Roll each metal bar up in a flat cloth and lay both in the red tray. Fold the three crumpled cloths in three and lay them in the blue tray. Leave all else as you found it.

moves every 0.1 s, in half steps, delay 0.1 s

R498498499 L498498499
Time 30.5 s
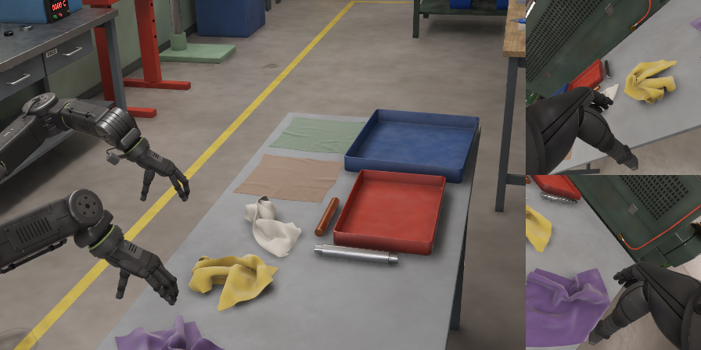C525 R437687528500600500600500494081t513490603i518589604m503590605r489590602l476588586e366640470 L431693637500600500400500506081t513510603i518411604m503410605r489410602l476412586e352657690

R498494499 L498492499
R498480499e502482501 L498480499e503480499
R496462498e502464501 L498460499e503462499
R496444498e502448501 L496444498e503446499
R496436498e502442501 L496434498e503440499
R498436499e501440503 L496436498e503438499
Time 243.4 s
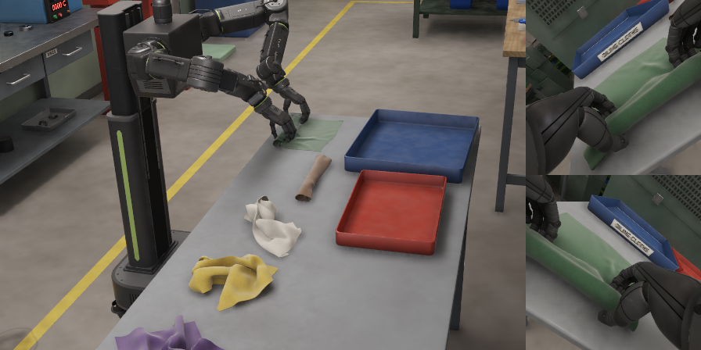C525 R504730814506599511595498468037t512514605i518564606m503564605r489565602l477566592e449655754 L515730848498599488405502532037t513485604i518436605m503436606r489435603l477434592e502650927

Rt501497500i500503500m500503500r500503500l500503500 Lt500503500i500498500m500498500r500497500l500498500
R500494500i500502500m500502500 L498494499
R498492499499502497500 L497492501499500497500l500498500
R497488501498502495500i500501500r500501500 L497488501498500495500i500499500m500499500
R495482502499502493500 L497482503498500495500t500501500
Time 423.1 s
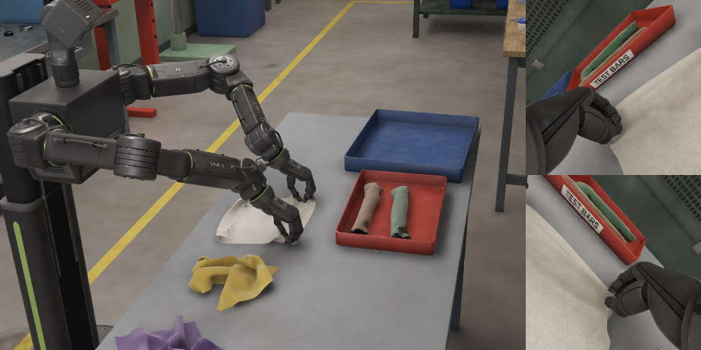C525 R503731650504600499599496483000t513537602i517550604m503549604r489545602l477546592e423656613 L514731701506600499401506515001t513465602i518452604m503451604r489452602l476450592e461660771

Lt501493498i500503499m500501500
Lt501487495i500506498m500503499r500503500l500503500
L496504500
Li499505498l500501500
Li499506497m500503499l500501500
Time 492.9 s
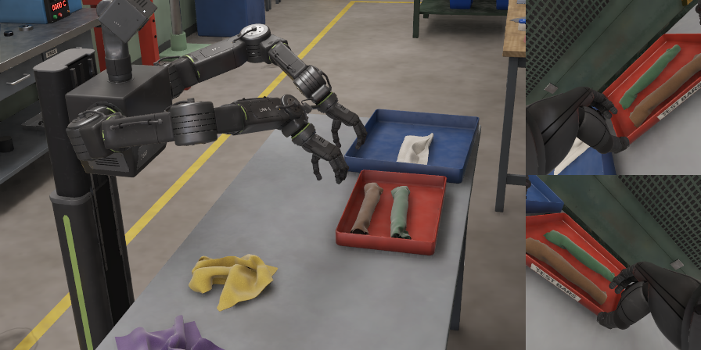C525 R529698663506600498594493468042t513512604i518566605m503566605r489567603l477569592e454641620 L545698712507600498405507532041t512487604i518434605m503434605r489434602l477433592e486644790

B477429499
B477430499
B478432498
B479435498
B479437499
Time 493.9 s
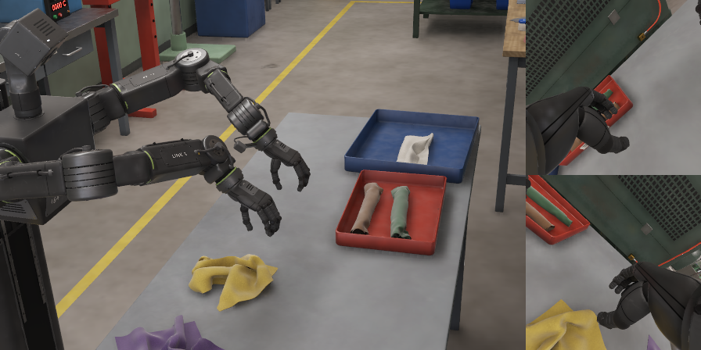C525 R487698603506600498594493467042t513512604i518566605m503566605r489567603l477569592e411641560 L504698652507600498406507533041t512487604i518434605m503434605r489434602l477433592e445644730

B487460499
B489465499
B490470499
B492475500
B494480500
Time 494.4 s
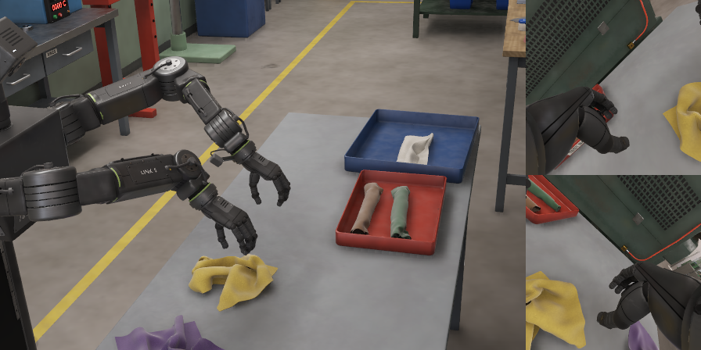C525 R475698586506600498594493467042t513512604i518566605m503566605r489567603l477569592e398641543 L492698635507600498406507533041t512487604i518434605m503434605r489434602l477433592e432644712

B495486500
B497492499
hold
hold
R497516503500498500500 L502518490500504500500t500499500i500501500r500501500
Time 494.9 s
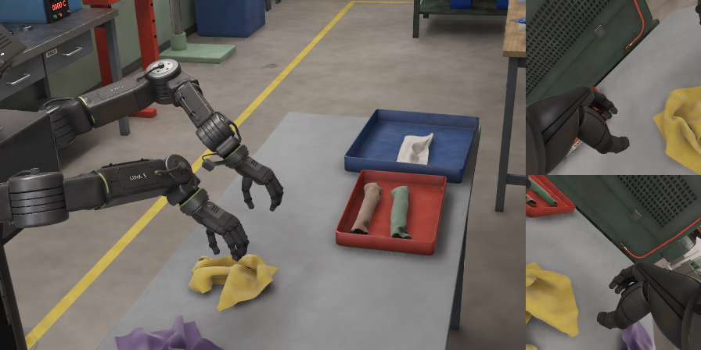C525 R471698581507600498594493467042t513512604i518566605m503566605r489567603l477569592e393641537 L489698631507600498406507533041t512487604i518434605m503434605r489434602l477433592e428644706

R491534500500496500500t500501500i500499500m500499500r500499500l500499500 L501534477501508503500t500497499r500502500l500502500
R487548499501494503500 L502546464501512503500t501491499i500504500m500502500
R487552499501494503500 L504552460501512503500t500498500i500503500m500504500r500502500l500502500
R487554499501494503500 L506554461501512503500t500497500m500501500
R488554502501494503500t500501500l500499500 L506554461501512503500t500501500i500501500m500501500r500502500l500501500
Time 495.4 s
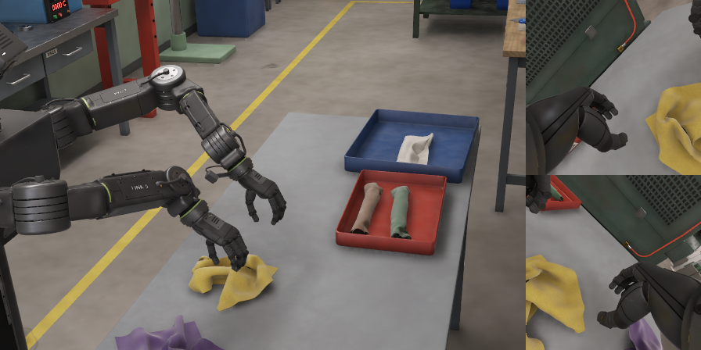C525 R470706582505600498595494469040t513513604i518566605m503566605r489566603l477568592e394644536 L490706626505600498408505539033t513482604i518437605m503436605r489436602l477435592e431646702

R488554502e504526500 L505554463501514503500t500499500l500502500
R488554502501494503500i500499500r500499500e503522499 L506554461501514503500t500493499i500503500m500502500r500502500l500502500
R487554501m500499500 L506554461501512503500t500501500i500499500m500501500
R487550501501494503500 L504550465501512503500t500495500i500503500m500501500
R491536500 L502536475t500503501i500500501m500501500
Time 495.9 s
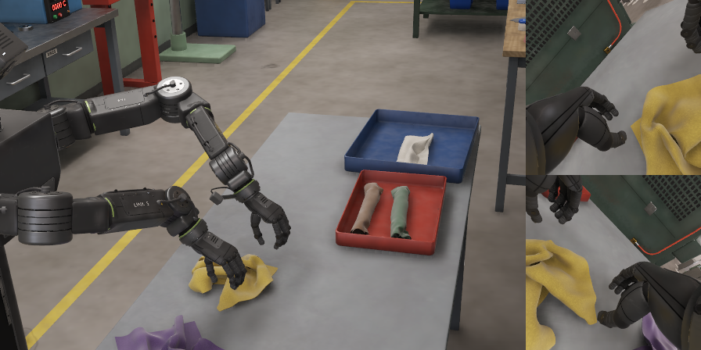C525 R468717582504600499596496473039t513514604i518565605m503565605r490565603l477567592e395649536 L492717618502600499412502547029t513480604i517439605m503437605r489439602l477437592e434652694

Lt500497500i500502500
Lt500503500i500499500m500502500
Li500500499
L498498499500500500500i500499500
hold
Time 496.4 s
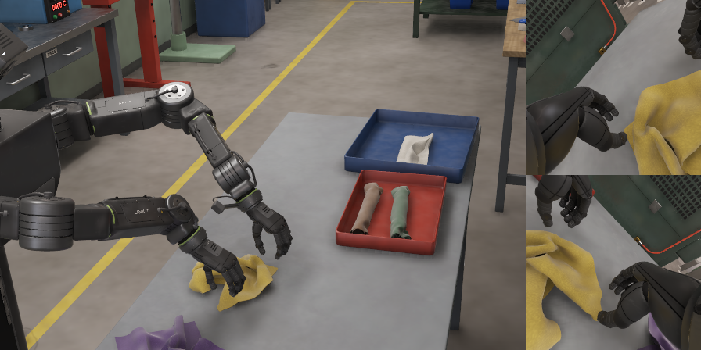C525 R468721582503600499597497474039t513514604i518565605m503565605r490565603l477567592e395652535 L492721616501600499413502550029t513481604i517439605m503439605r489439602l477437592e435655691

hold
hold
R498510499500502500500t500499500i500501500m500502500r500502500l500501500 L494510498e501500492
R498520499500504500500t500497500i500503500m500503500r500503500l500503500 L493520497
R501528498500506500500m500503500 L493528497
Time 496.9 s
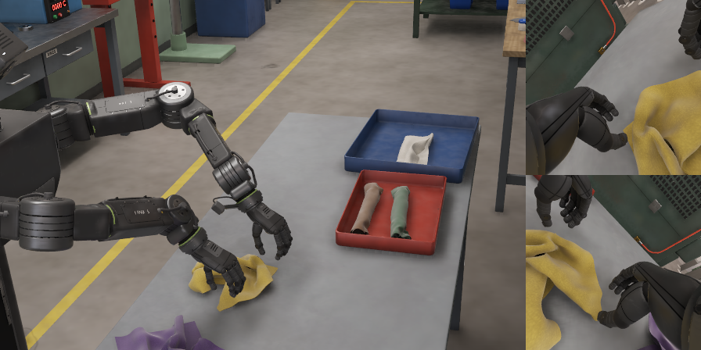C525 R468722582503600499596497474039t513513604i518565605m503565605r490566603l477568592e395652535 L492722615501600499413501550030t513482604i517439605m503439605r489439602l477437592e435655690

R501530498500506500500m500502500 L493530497
R501528498500506500500t500497500i500503500m500503500r500502500l500502500 L494528499
R501526498500506500500i500502500m500502500 L494526499
R498524499 L496524500
R498522499 L496522498
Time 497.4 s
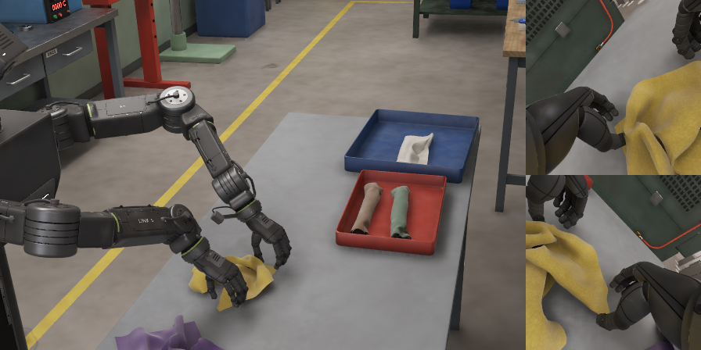C525 R468728582502600499595497470047t513509604i518569605m503569605r489569603l477571592e396656537 L491728615501600499413501550030t513482604i517439605m503439605r489439602l477437592e436657689

R498518499 L498518499
R497516501 L498514499
L498508499
hold
R498504499 Lt500500501
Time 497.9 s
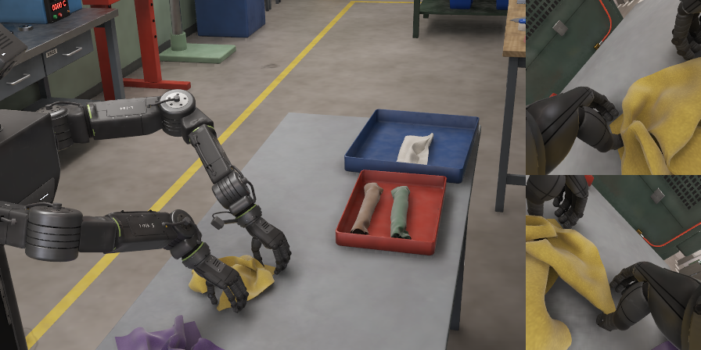C525 R468731582503600499595497469047t512510604i518569605m503569605r489569603l477571592e396659538 L491731615501600499413501550030t512482604i517439605m503439605r489439602l477437592e436659689

Rt500501500i500498500m500498500r500498500l500498500 Lt500499501i500502500m500501501r500501500l500502500
Rt500506500r500494500l500494500 Lt501497500m500501500r500505500l500506500
Rt501512499i500495499m500497499 Lt500499500m500501500r500501500l500501500
Rt501515498i500494499m500497499l500496500 Lt501496500i500501500r500505500l500505500
Rt501518497i500492499m500496499r500498500l500498500 Lt501491498i500504499m500502499
Rt501514498i500492500m500495500r500497500l500497500 Lt500498500i500501500m500501500r500502500l500502500
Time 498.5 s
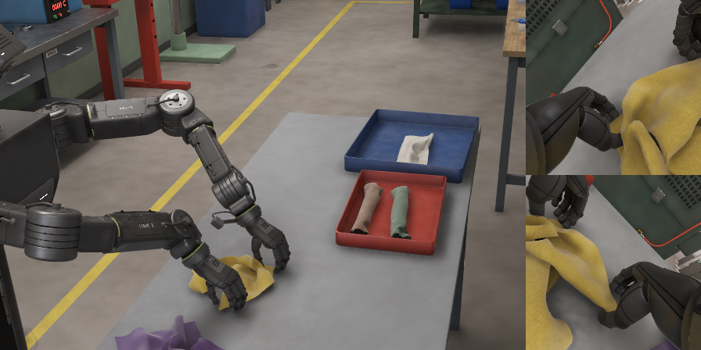C525 R468731582502600499595498469037t513517604i518565605m503567605r489564603l476566592e397659538 L491731615501600499413501550028t512481604i517441605m503440605r489442602l477440592e436659688

Rt500506500i500496500r500496500l500496500 Lt501492499i500504500m500502500r500503500l500502500
Rt500499501m500497500r500495500l500495500 Lt500504501i500499501m500500501r500497500l500496500
Ri500498500m500497500r500495500l500495500 Lt500505501
Rt500496501i500499500r500495500l500495500 Li500497500
Rr500498500l500498500 Li500499500m500501500r500499500l500500499
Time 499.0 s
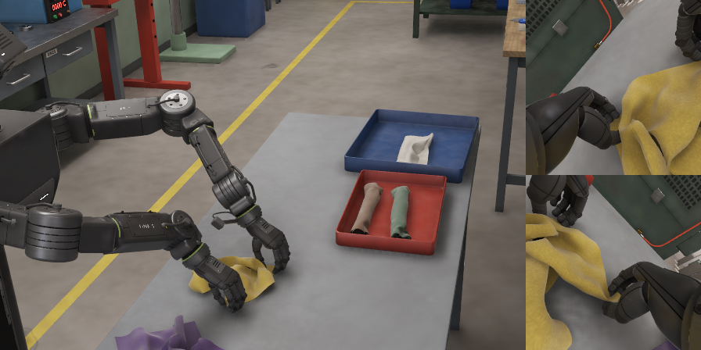C525 R468731582503600499595497469020t513528602i518559605m503561604r490558603l476560592e396659538 L491731615501600499413501550021t513476604i517443605m503442605r489443602l477441592e436659688

Rt499493502i500502501m500501501r500502500l500502500 Ll500501500
Rt499490502i500504501m500503501r500506500l501506500 Lt500505502l500501500
Rt499489502r500507500l501507500 Lt500506502
Rt499488501i500504500
Rt499489501i500503500m500501500
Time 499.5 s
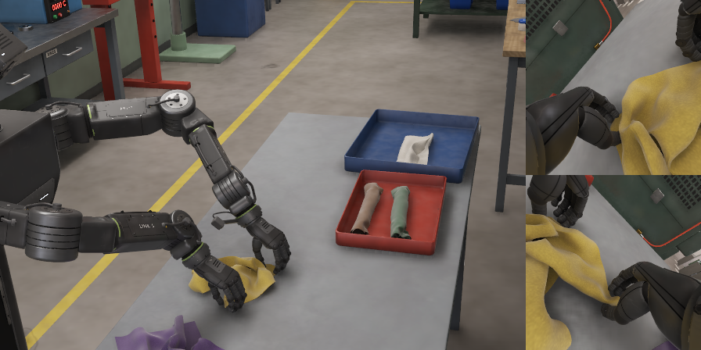C525 R468731582503600499595497469026t513523604i518561605m503562605r489561603l477563592e396659538 L491731615501600499413501550022t512477604i517442605m503442605r489442602l477440592e436659688

Rt499489501 Lt500506501
Rt500490501i500501500
Rt500499501i500499500m500499500r500495499l500495500 Lt500505501i500502500m500501500r500502500l500501500
R496504500t500507499i500495499m500497499r500494499l500494500 L498506499
Rt501513498i500493499m500496499 Lt500498500r500505500l500505500
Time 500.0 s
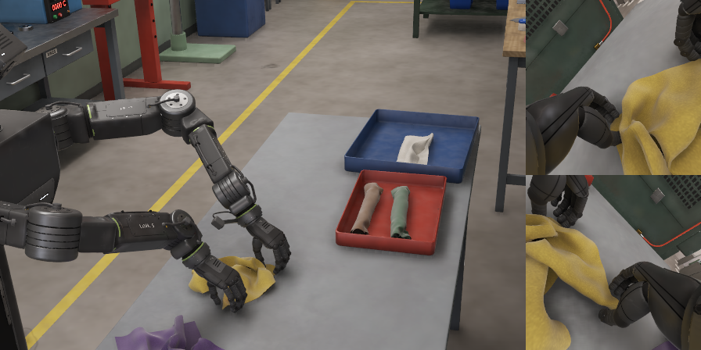C525 R468731582502600499595497469034t513517604i518564605m503563605r489563602l477564592e396659538 L491731615501600499413501550023t512478605i517442605m503443605r489442602l477441592e436659688

R496504500t501516497i500492499m500496499 Lt501490497i500505498m500503499r500506500l500506500
Rt501515496i500494499m500496499r500498500l500498500 L500506500t502484495i500508498m500504499
Rt501510497i500494499m500496499r500497500l500497500 L500506500t502486496i500506498l500503500
Rt500503500i500497500m500497500r500496500l500496500 Lt501493498
Rt500497502i500499501 Lt500500501r500501500l500501500
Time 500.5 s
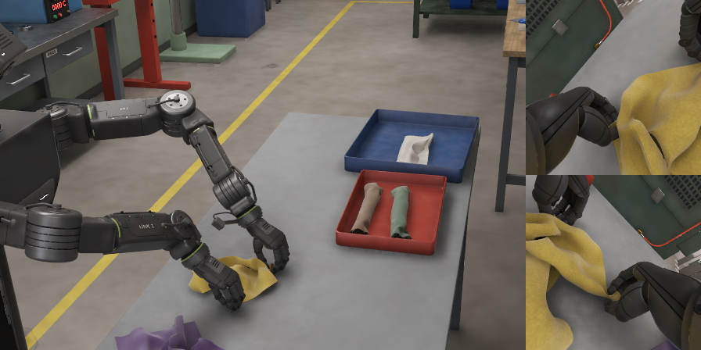C525 R468731582503600499595497469009t514534601i518555604m503557604r489557602l477558592e396659537 L492731615501600499413501550005t514466601i517450604m503447604r489449602l477447592e436660688

Rt499495503i500501501r500497500l500497500 Lt499503502i500499501r500502500l500502500
Rt499495502r500497500l500497500 Lt499505502i500498501m500499501
Rt500496501r500498500l500498500 Li500498501r500501500l500501500
Rt500495501i500501500m500500501r500501500l500502500 Lt499507502i500498501r500498500l500498500
Rt500494502i500500501r500503500l500503500 Lt499507502m500500501r500497500l500497500
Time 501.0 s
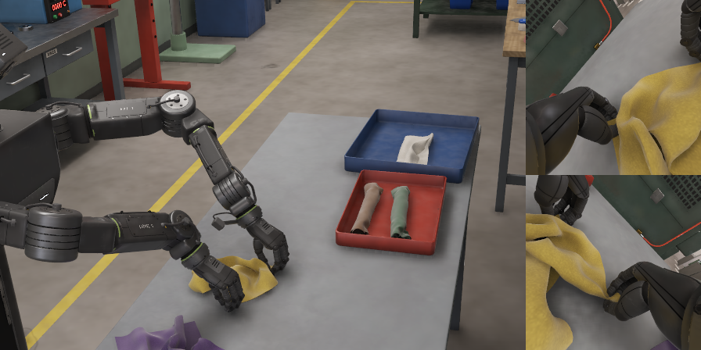C525 R468731582503600499595497469011t513531603i518554605m503555604r489552602l477553592e396659537 L492731615501600499413502550005t513466602i517449604m503447604r489451602l476449592e436660688

R497502501t499494502l500503500 Lt499508502r500497500l500496500
Rt499496501i500502500r500499500l500499500 Lt500504501i500498500m500499500r500501500l500501500
Rt500504499i500498499m500498499r500496500l500496500 Lt500497499i500502499m500501499r500504500l500504500
Rt501510497i500495498m500496499l500495500 Lt501490498i500506499m500503499
R496502500t501514495i500492498m500495498 Lt501487496i500507498m500504499r500502500
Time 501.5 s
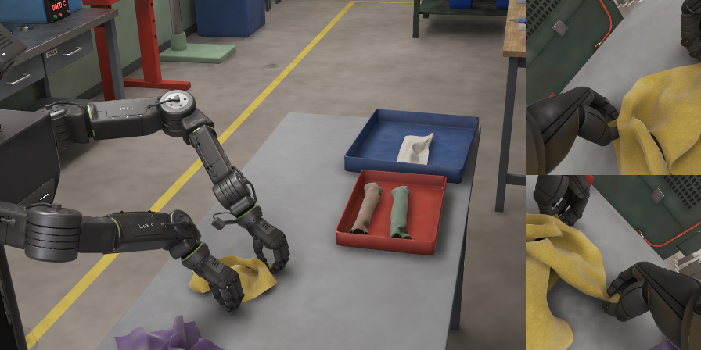C525 R468731582503600499595497469013t513529603i518555605m503555605r489553602l477554592e396659537 L492731615501600499413502550009t513469603i517448605m503447605r489449602l476448592e436659688

hold
Rt501507497r500499500 Lt501492497i500505499m500503500r500501500l501501500
hold
Lr500502500l500501500
Lt501491497i499506498m500502499r500502500l500502500
Rm500497500r500499500
Li499507498m500502499
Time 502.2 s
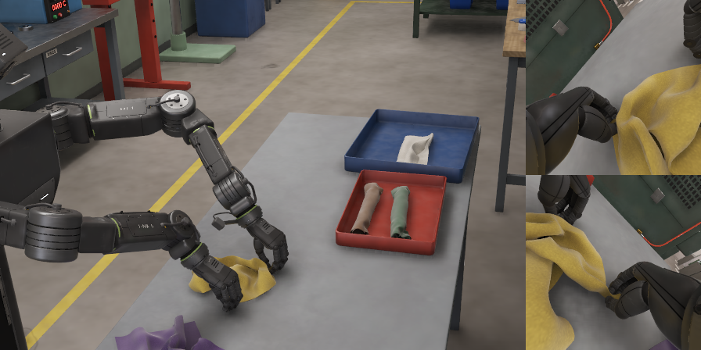C525 R467731582503600499595497469001t514537601i518551604m503552604r490550602l477551592e396659537 L492731615501600499413502550000t513463602i518451604m503451604r489453602l477451592e436660688

Rt500506498i499495499l500499500 Li500507498r500501500l500501500
hold
Rr500499500 Lt501490496m500503499l500501500
Rt501507498i500495499m501497499l500499500 L498502499
Rl500499500
Ri500494498r500499500 Lr500501500
Rt500508497l500499500 Lt501490496
R498500499m500496499 L498500499
R498492499e501490503 L503494503499500497500
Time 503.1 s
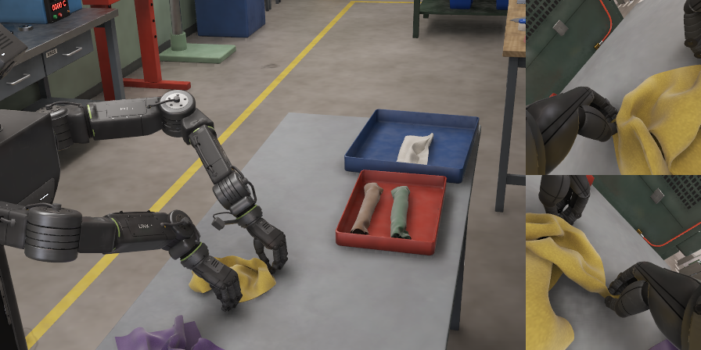C525 R467731582503600499595497469000t514537602i518550604m504551605r490547602l477549592e396659537 L492731615501600499413502550000t513463602i518451605m503452604r489456602l477454592e436660688

R500482500500498500500r500499500 L508484508499498497500i499508497
R502474501i499493498l500499500 L510474511
R502468501500496500500 L512466514
R500464500 L510462513500496500500
R502462501501496498500t500509496 L508462512
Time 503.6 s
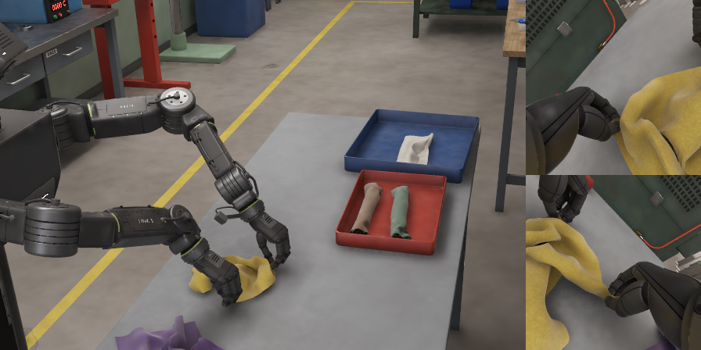C525 R468727582503600499596497471000t514537602i518550605m503549605r490546602l477548592e396656537 L494727617502600499413503549000t513462602i517451605m503452604r489456602l477454592e436658690

R502460501 L506460511501496498500
R501458498499496497500 L504458511499498497500
R501454498 L502454510499498497500e495478511
R501452498498496495500 L500452511497498497500e495474511
R500450500e494472498 L499448508498498495500
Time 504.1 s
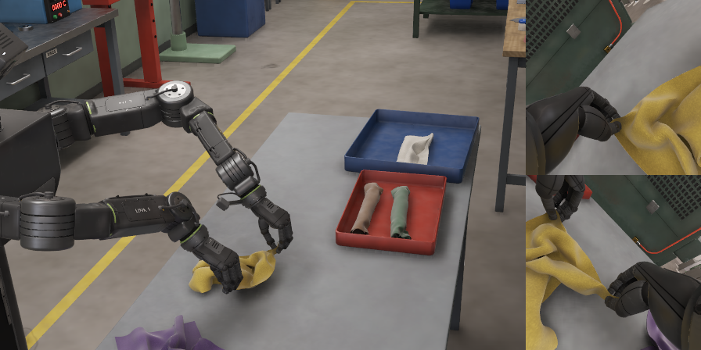C525 R469719582504600499596496473000t514537602i518550605m503549605r490546602l477548592e395652536 L495719619503600498412504547000t513462602i517451605m503452604r489456602l477454592e435654692

R498446499499496493500e492468494 L496446509496498494500
R498444499 L494444508496498494500
R498440499499496493500 L494440508496500494500
R498438499499496493500 L492438508498500495500
R501436498499498493500 L493436510498500495500
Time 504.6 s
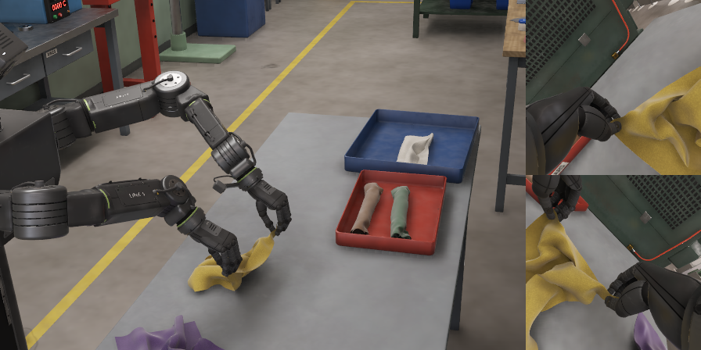C525 R469708582508600498597491476000t514537602i518550605m503549605r490546602l477548592e393646534 L495708621508600496411509546000t513462602i517451605m503452604r489456602l477454592e433649696

R500434500499498493500 L489434510498498495500
R500430500498496495500e489464500 L489430510498498495500
R498428499499496493500 L487426510498498495500
R498424499499496493500 L487424510499500493500
R498422499499498493500 L485422509496500494500e487472516
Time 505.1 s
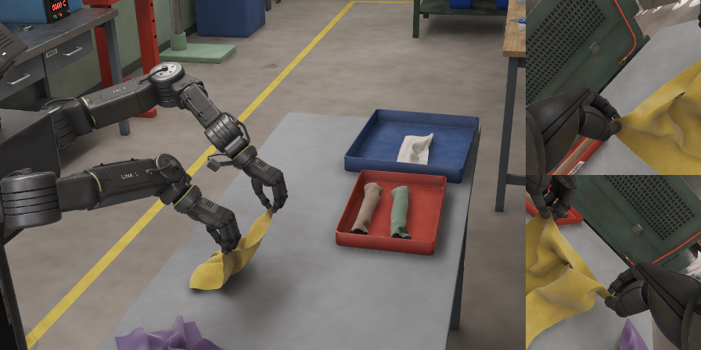C525 R470694582513599497597487478000t514537602i518550605m503549605r490546602l477548592e391639533 L494694623512599494411513545000t513462602i517451605m503452604r489456602l477454592e431644701

R498420499498498495500 L484420511496500494500e484468517
R498416499499496493500 L483416510496498494500
R498414499499496493500 L481414509498498495500
R498410499499496493500e484464502 L479410508498498495500
R498408499499498493500e484462506 L477408508498500495500
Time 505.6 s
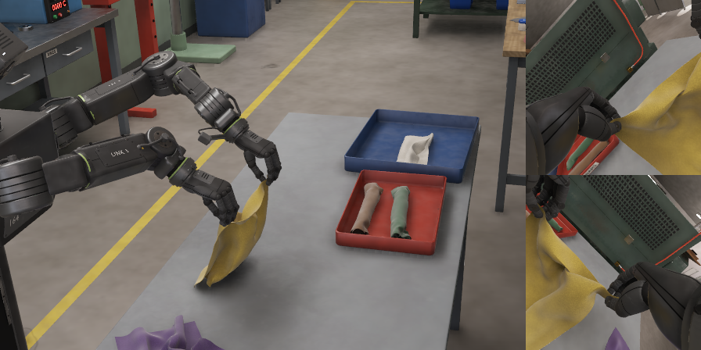C525 R470677582518598497596482480000t514537602i518550605m503549605r490546602l477548592e388632533 L491677625516598492412518544000t513462602i517451605m503452604r489456602l477454592e427638705

R498406499499498493500e484462506 L476404509496500494500
R496402498499496493500e484464506 L476402511496500494500
R496400498499496493500e485464509 L474400510498498495500
R496402498499496493500 L473404508498498495500
R496430498 L479430504
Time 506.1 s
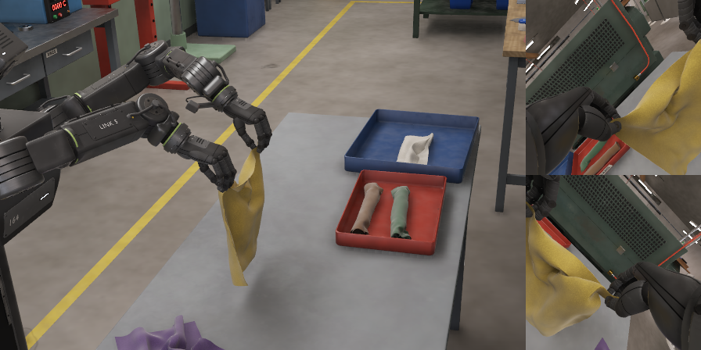C525 R470658582522597496596477483000t514537602i518550605m503549605r490546602l477548592e384624533 L487658627520597490412522542000t513462602i517451605m503452604r489456602l477454592e423632708

L487460501499500497500
R498486499
hold
hold
L496498500
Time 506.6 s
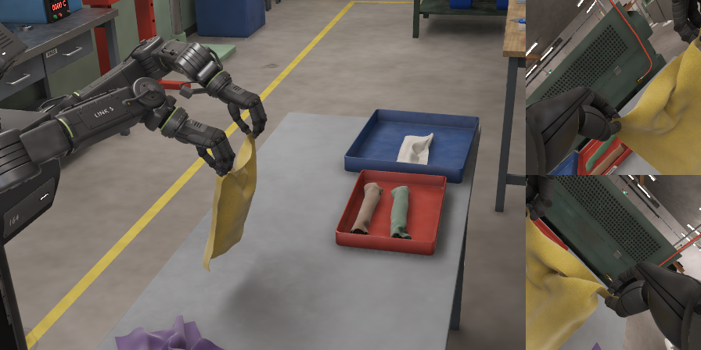C525 R470651582524597496596476483000t514537602i518550605m503549605r490546602l477548592e383621534 L485651627521597489413524542000t513462602i517451605m503452604r489456602l477454592e421629709

hold
hold
R496498498
hold
hold
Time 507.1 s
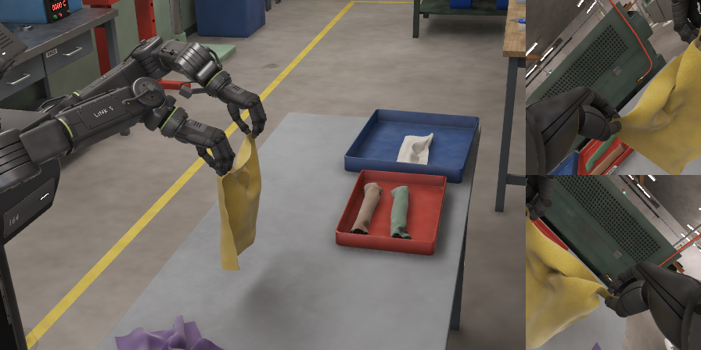C525 R470651582524597496596476483000t514537602i518550605m503549605r490546602l477548592e383621534 L485651628521597489413524542000t513462602i517451605m503452604r489456602l477454592e421629709

hold
hold
hold
hold
hold
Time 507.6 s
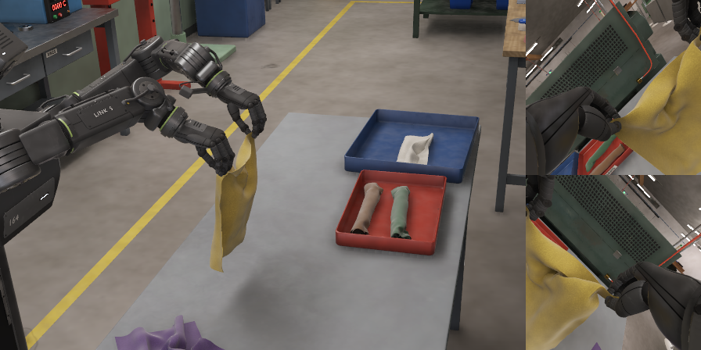C525 R470651582524597496596476483000t514537602i518550605m503549605r490546602l477548592e383621534 L485651628521597489413524542000t513462602i517451605m503452604r489456602l477454592e421629709

hold
hold
hold
hold
hold
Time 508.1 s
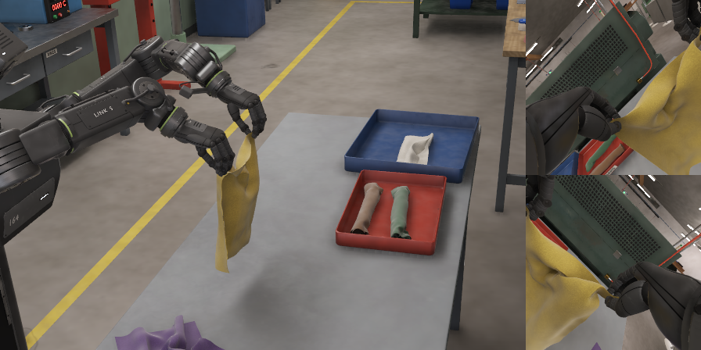C525 R470651582524597496596476483000t514537602i518550605m503549605r490546602l477548592e383621534 L485651628521597489413524542000t513462602i517451605m503452604r489456602l477454592e421629709

hold
hold
hold
hold
hold
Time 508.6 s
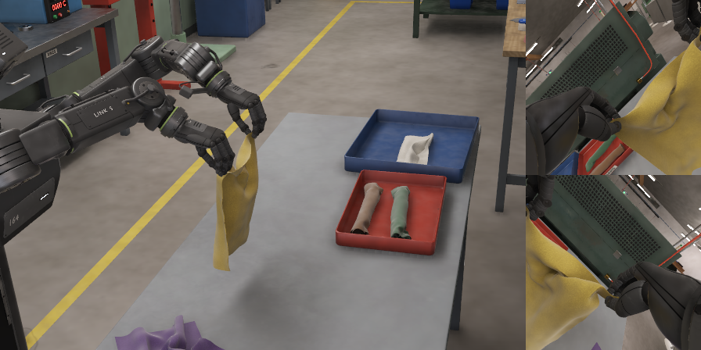C525 R470651582524597496596476483000t514537602i518550605m503549605r490546602l477548592e383621534 L485651627521597489413524542000t513462602i517451605m503452604r489456602l477454592e421629709

hold
hold
hold
hold
hold
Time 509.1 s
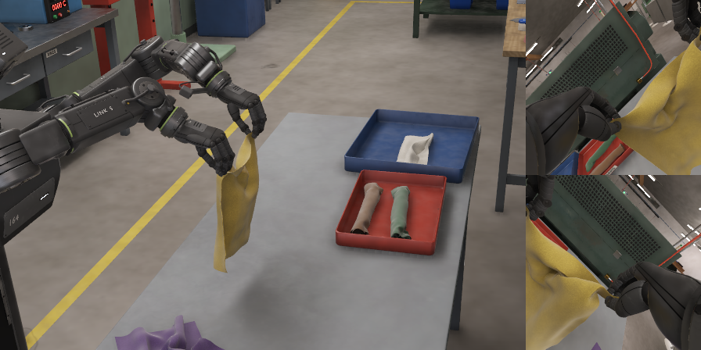C525 R470651582524597496596476483000t514537602i518550605m503549605r490546602l477548592e383621534 L485651627521597489413524542000t513462602i517451605m503452604r489456602l477454592e421629709

hold
hold
hold
hold
hold
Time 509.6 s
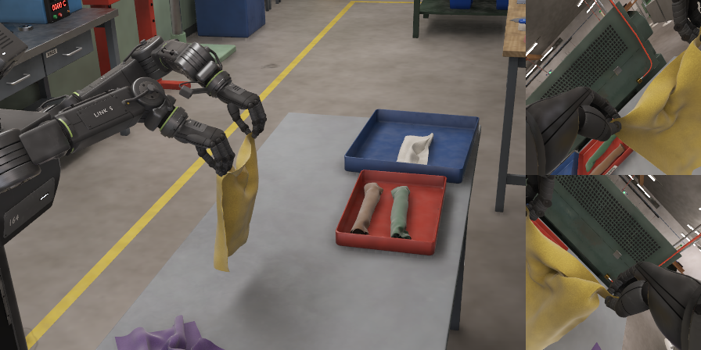C525 R470651582524597496596476483000t514537602i518550605m503549605r490546602l477548592e383621534 L485651627521597489413524542000t513462602i517451605m503452604r489456602l477454592e421629709

hold
hold
hold
hold
hold
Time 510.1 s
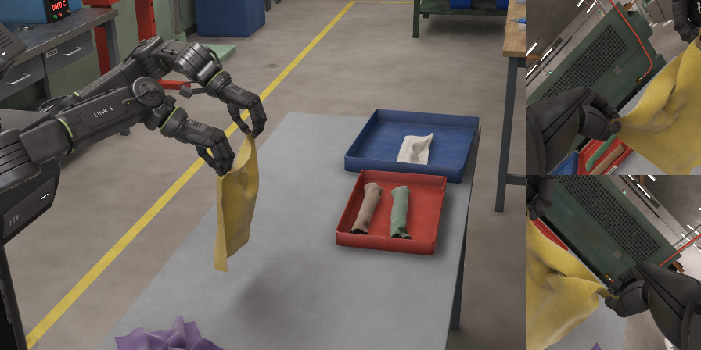C525 R470651582524597496596476483000t514537602i518550605m503549605r490546602l477548592e383621534 L485651627521597489413524542000t513462602i517451605m503452604r489456602l477454592e421629709

hold
hold
hold
hold
hold
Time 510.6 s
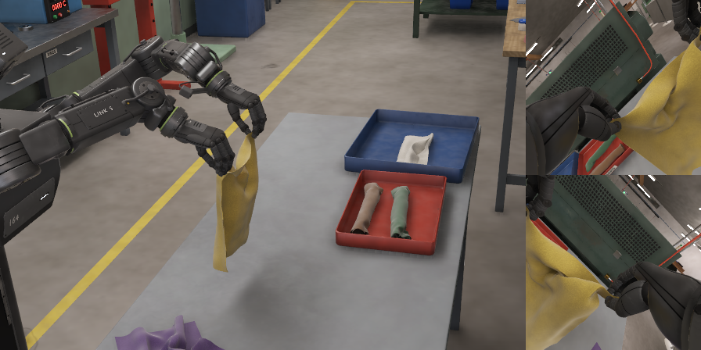C525 R470651582524597496596476483000t514537602i518550605m503549605r490546602l477548592e383621534 L485651627521597489413524542000t513462602i517451605m503452604r489456602l477454592e421629709

hold
hold
hold
hold
hold
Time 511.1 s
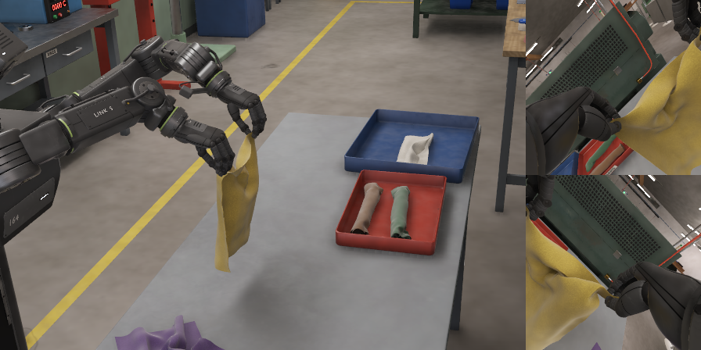C525 R470651582524597496596476483000t514537602i518550605m503549605r490546602l477548592e383621534 L485651627521597489413524542000t513462602i517451605m503452604r489456602l477454592e421629709

hold
hold
hold
hold
R527500499499500497500 L530498502499500497500
R557500499500500496500 L562498503498500495500
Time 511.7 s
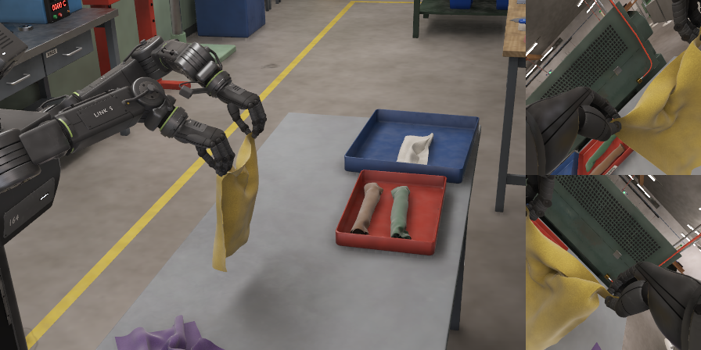C525 R470651582524597496596476483000t514537602i518550605m503549605r490546602l477548592e383621534 L485651628522597489413524542000t513462602i517451605m503452604r489456602l477454592e421629709

R581502498498498495500 L585500506498500495500e521508468
R588502499499498493500 L591504507499500493500e521508466
R583502499499498493500 L584502508497500492500
R574500499500500491500 L577502507497500492500
R567502501500500491500 L570502509497500492500
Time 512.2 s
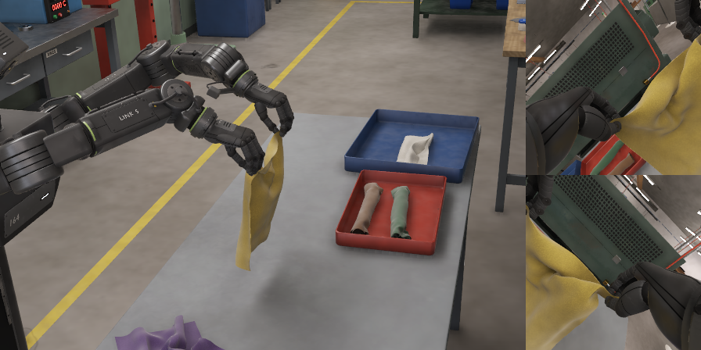C525 R487651582527596496595473485000t514537602i518550605m503549605r490546602l477548592e390625542 L502651629525596488414528542000t513462602i517451605m503452604r489456602l477454592e425630704

R563504501498500490500 L566504509497500492500
R558506501498498490500 L560504508497498492500
R552506501498498490500 L556504507497498492500
R546506500500498491500 L547506507497498492500
R539504501500500491500 L541506505497500492500
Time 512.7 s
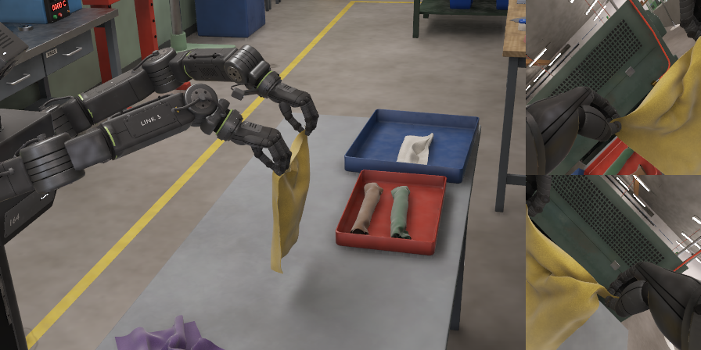C525 R500653583532595495594468486000t514537602i518550605m503549605r490546602l477548592e396631552 L515653631529595486415532541000t513462602i517451605m503452604r489456602l477454592e429634698

R534506502500500491500 L534506506497500492500
R528508501500500491500 L528508506497500492500
R522508501500498491500 L522510505497500492500
R515510500500498491500 L518510503497500492500
R509510500500498491500 L512510503497500492500
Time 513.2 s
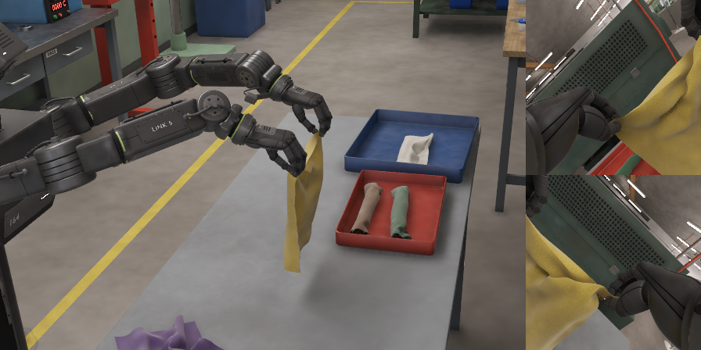C525 R507654583537593495592463487000t514538602i518550605m503549605r490546602l477548592e400635559 L523654632533593484416537540000t513462602i517451605m503452604r489456602l477454592e431637695

R504512500499498493500e506524501 L506510501
R498516499e507526494 L497514501e501504503
R491520500500500500500e506524492 L491518500e498502504
R484526502 L486526503500500500500
R479532504501500503500 L479532504501500503500
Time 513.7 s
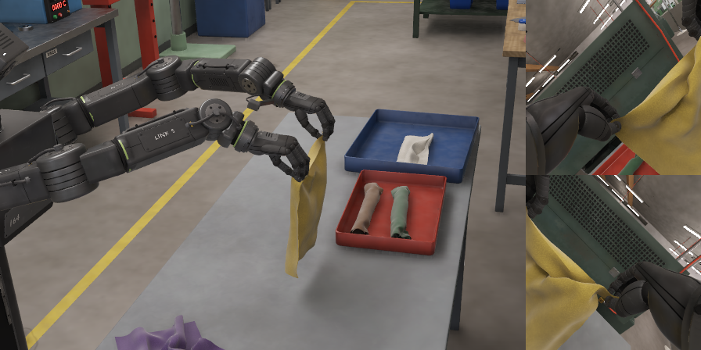C525 R508658584539592495591460488000t514538602i518550605m503550605r490546602l477548592e401638558 L524658632536592483418540540000t513462602i517451605m503452604r489456602l477454592e431638696

R473540506500500504500 L475538507
R471542507500500504500 L473542508502500505500
R469544506501500507500 L468544508504500506500
R466546507500500509500 L466546509505500509500
R462550507502500510500 L461548509505500509500
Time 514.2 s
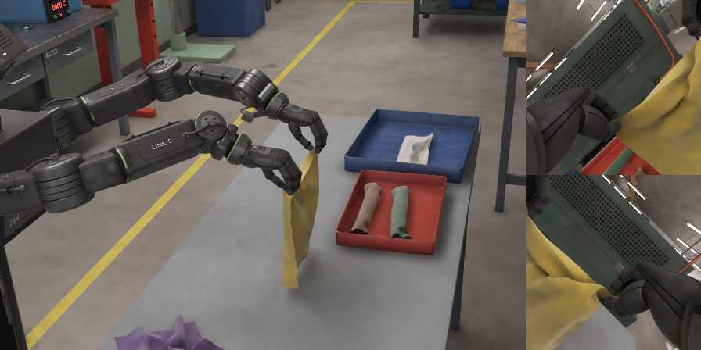C525 R503666585537593495592463487000t514538602i518550605m503550605r490546602l477548592e400641553 L519666634533593484416537540000t513462602i517451605m503452604r489456602l477454592e430640701

R458552512502500510500 L458550512504500511500
R453554512502500512500 L453554512505500509500
R450554515502500512500 L450556515504500511500e490510528
R446556514502500512500r500499500 L445558516504500511500
R443560517502500512500 L443558517504500511500
